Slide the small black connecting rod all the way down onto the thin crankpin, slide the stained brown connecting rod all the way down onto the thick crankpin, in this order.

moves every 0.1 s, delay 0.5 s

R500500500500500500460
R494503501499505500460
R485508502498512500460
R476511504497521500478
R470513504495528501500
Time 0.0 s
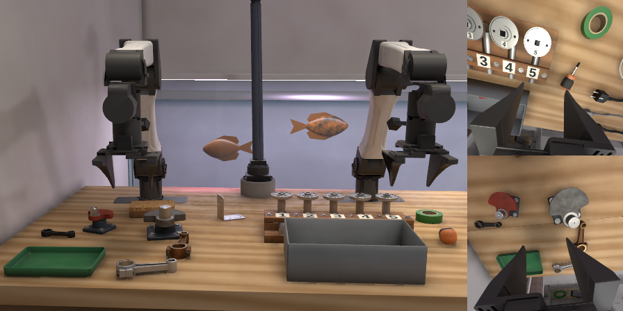C510 R447565538500600499600500503075 L596565542500600500600500503075

R467514504494533502500
R466515504494535502500
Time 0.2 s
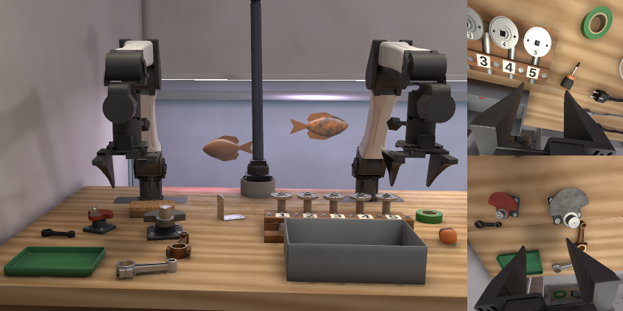C510 R446565538500600499600500501053 L595565542500600500600500503075

R467515504495535502500
R470514504495535503500
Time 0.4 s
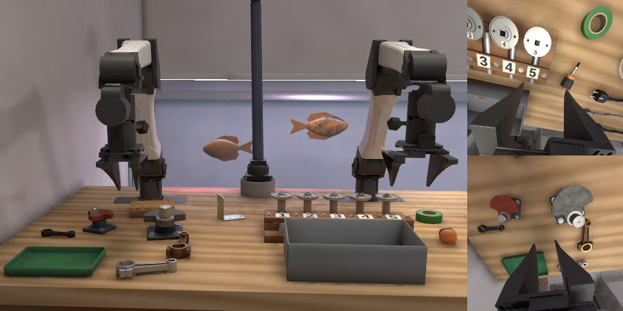C510 R443567538500600498600500493032 L595565542500600499600500503075

R472512503495535504500
R473511503496536505500
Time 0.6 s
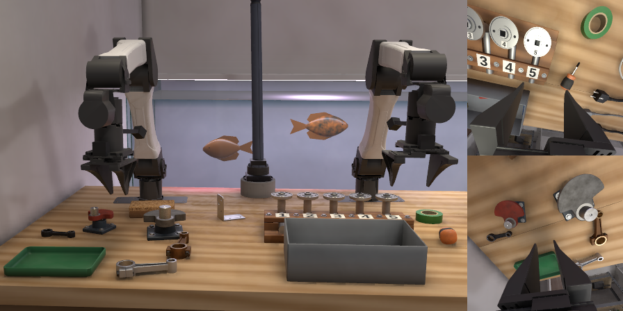C510 R436570539498600494595500469031 L596565542500600500600500503075

R474511503496535505500
R474511504497535505500
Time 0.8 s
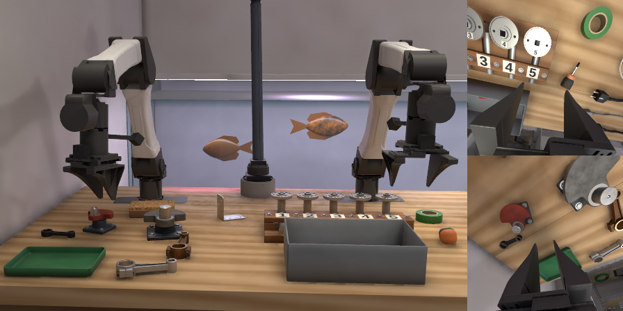C510 R430573540496600492585500448031 L595565542500600500600500503075

R475511504497535505500
R475511503498535505500
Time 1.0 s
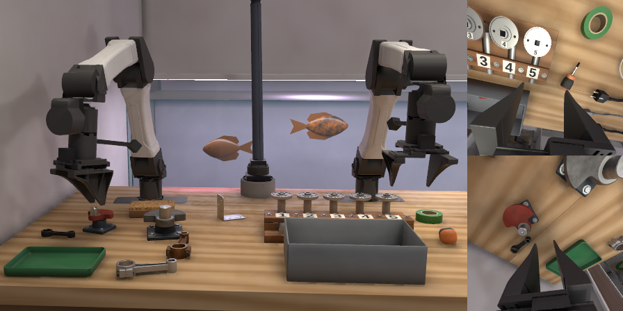C510 R426575541492599491575500434031 L595565542500600500600500503075

R476511502499533505500
R477512502499530505500
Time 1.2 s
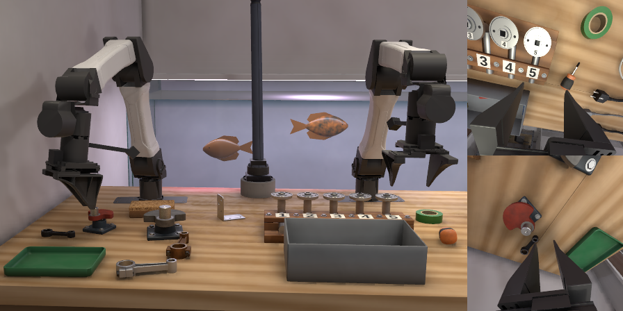C510 R419578541486599491553500415031 L595565542500600500600500503075

R480511503500525505500
R484509503500519504500
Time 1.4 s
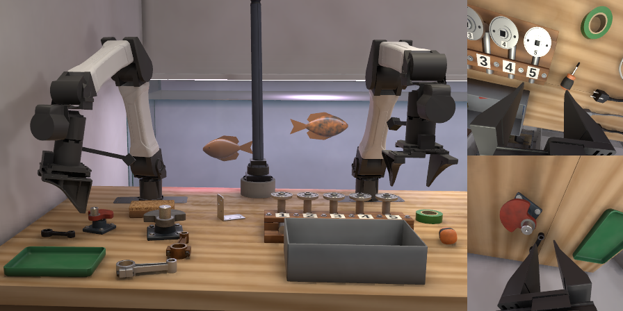C510 R415580542481598493533500406031 L595565542500600500600500503075

R489506502500513502500
hold
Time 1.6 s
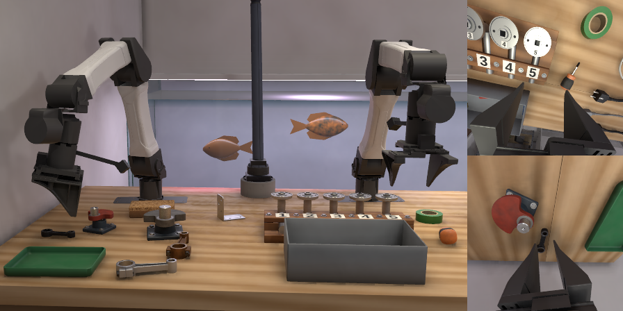C510 R411581543478597496516500401031 L595565542500600500600500503075

R498502500
hold
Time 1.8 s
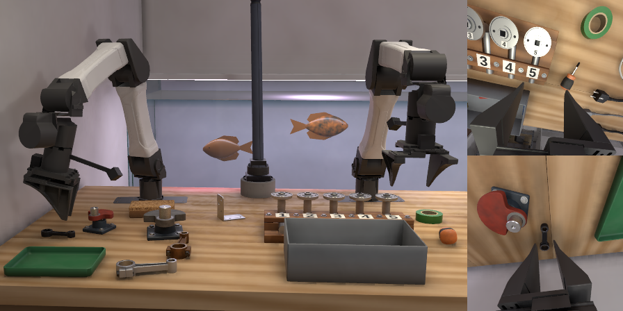C510 R407583543474597500497499400031 L595565542500600500600500503075

hold
R498505500500501501500
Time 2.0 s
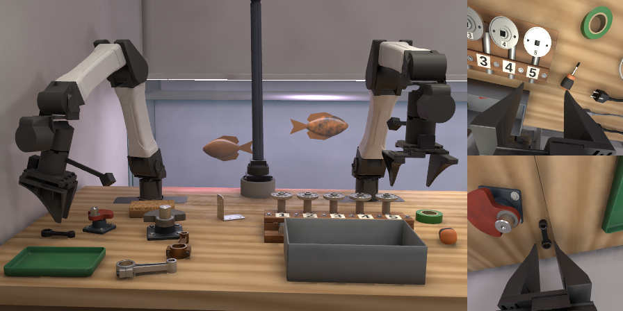C510 R404585544472596504485499401031 L595565542500600500600500503075

R496511500501501502500
R496515500
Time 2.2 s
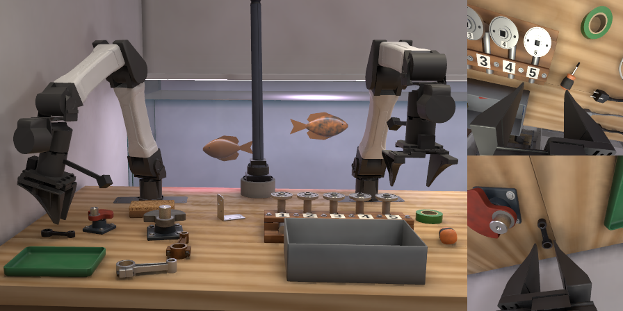C510 R404585544473596504483499401031 L595565542500600500600500503075

R496516501500501501500
R498515501
R499512501
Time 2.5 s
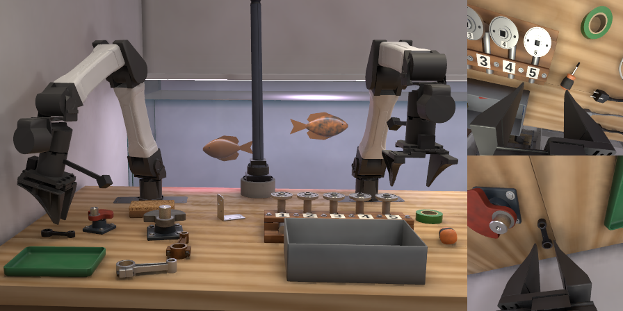C510 R404585544473596504483499401031 L595565542500600500600500503075

R500508500
hold
